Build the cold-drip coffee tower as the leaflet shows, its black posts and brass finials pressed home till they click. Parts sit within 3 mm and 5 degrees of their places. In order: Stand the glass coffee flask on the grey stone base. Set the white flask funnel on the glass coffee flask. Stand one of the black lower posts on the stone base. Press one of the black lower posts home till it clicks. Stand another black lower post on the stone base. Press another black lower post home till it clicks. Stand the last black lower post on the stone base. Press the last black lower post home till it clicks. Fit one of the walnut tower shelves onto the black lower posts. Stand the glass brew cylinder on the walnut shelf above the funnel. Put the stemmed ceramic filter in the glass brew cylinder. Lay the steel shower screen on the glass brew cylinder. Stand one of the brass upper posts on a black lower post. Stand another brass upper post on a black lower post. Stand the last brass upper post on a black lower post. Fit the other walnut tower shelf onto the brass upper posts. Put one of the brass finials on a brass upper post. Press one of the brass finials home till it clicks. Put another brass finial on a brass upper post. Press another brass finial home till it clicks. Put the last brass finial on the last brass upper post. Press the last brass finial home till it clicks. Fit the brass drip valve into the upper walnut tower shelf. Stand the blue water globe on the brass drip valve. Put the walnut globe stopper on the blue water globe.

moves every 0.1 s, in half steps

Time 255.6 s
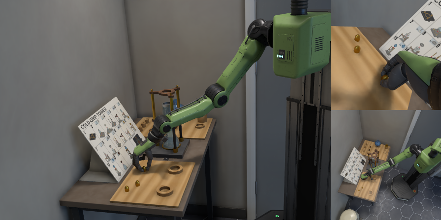C519 R461691611500600500401500488010t515533624i524557625m506559625r490540565e550622644

R500498500i499496498r500500497
R500482500500502500500i499494498m499494498r500500497
R498462499r500500497
R493442494500502500500r500500497
R489428489502502501500
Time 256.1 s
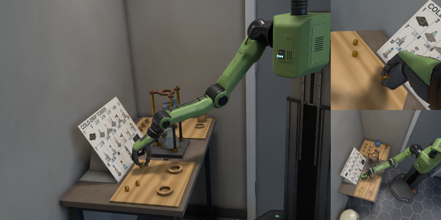C519 R461683610500600500401500490009t515534624i524557625m506559625r490540560e551623645

R484416481r500501497
R482408474
R479408472
R475408469500498500500r500501498
R474408466
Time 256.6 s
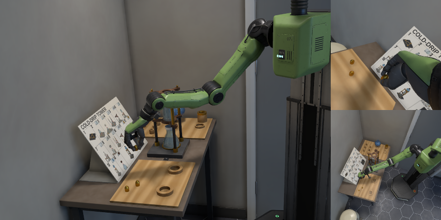C519 R455659604499600500401500490009t515534624i524557625m506559625r490541557e545617641

R474408466501496498500
R475414469501496498500r499501500
R476422473500496500500
R481436478500496500500
R486450482500496500500
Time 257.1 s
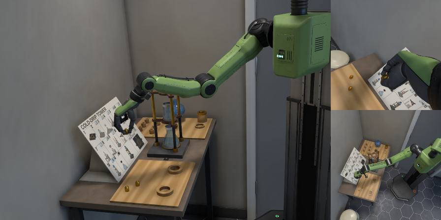C519 R449637596500600500401500486009t515534624i524557625m506559625r489543556e536605633

R491466487
R494478490
R497488495
R499496498500500500500
hold
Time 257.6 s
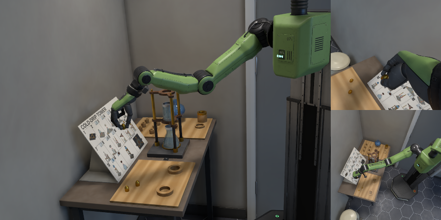C519 R447631594501600500401501485009t515534624i524557625m506559625r489543556e534601631

hold
Rt500510497
B499500495
B499500485
B498500473
R501498504 B497500463
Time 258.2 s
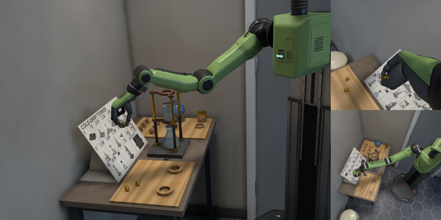C519 R446631602501600500401501489009t515534624i524557625m506559625r489543556e535601636

B495500453
R499498502 B494500444
R501500502 B494500438
B494500432
R500500500 B494500427
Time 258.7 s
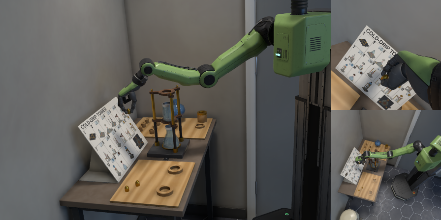C519 R448631647500600500401500511009t515534624i524557625m506559625r489543556e542602661

B493501423
B492501422
B492501422
R502498501 B493501424
B493501427
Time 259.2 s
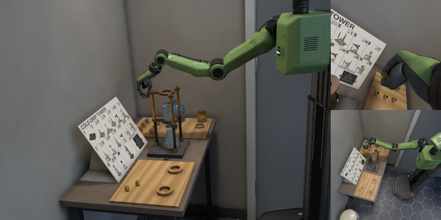C519 R466631705500600500408500539009t515534624i524557625m506559625r489543556e560601691

B494500432
B494500438
B495500445
R501498498 B496500453
B497500462
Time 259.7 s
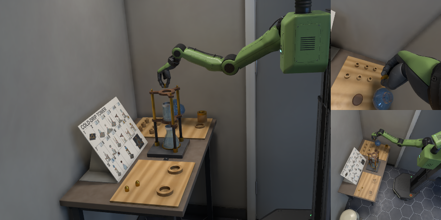C519 R491631744500600500419500559009t515534624i524557625m506559625r489543556e579601709

R499500498 B497500473
R499500498 B498500484
R499500498
hold
hold
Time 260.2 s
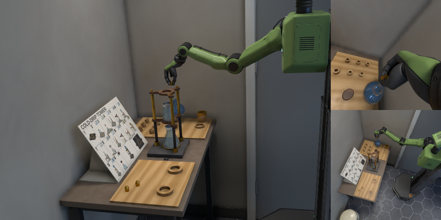C519 R498631753500600500423500563009t515534624i524557625m506559625r489543556e584601713

Rt499510497
hold
hold
hold
R499492481501496502500
